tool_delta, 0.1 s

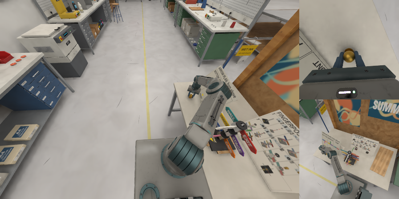R 433 813 665, -1 100 -1, -89 0 46, 33. Base. Camera 833, 0 80 61, 100 0 0

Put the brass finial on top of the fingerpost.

R500500490500500500490 B500500500
